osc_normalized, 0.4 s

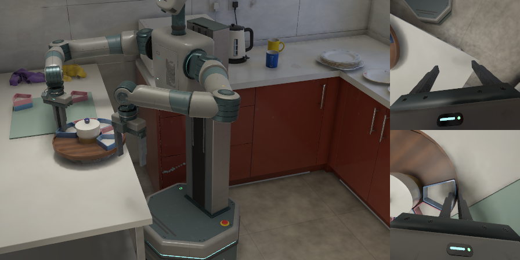R 585 -185 82, 0 0 -100, 45 -90 0, 17. L 544 373 180, 0 0 -100, -26 97 0, 104. Base. Camera 1265 1701 1104, -53 -70 -48, -79 61 0

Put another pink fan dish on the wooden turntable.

[-0.070, -0.123, 0.203, -0.001, 0.002, 0.042, 0.73, 0.001, 0.002, -0.002, 0.000, 0.000, 0.000, -0.63, 0.000, 0.000, 0.000]
